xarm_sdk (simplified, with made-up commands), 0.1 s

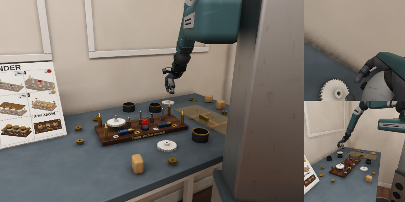R 668 205 58, 0 0 -100, 96 29 0, 14, tips 17 26 107, 17 68 108, 6 43 75. Base. Camera -489 266 385, 95 3 -31, 3 -100 1
arm.set_servo_cartesian([667.5, 204.7, 57.9, -179.8, -0.3, 106.9])
arm.set_gripper_position(128)
arm.move_thumb(16.9, 26.0, 106.7)
arm.move_index(17.5, 67.6, 107.9)
arm.move_middle(6.5, 43.4, 74.6)
base.move(0.0, 0.0, 0.0)

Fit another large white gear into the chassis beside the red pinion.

arm.set_servo_cartesian([673.0, 195.7, 48.8, -179.7, -0.2, 106.4])
arm.set_gripper_position(126)
arm.move_thumb(16.7, 26.0, 105.9)
arm.move_index(17.5, 67.8, 108.0)
arm.move_middle(6.5, 43.4, 74.7)
base.move(-0.2, 0.0, 0.0)
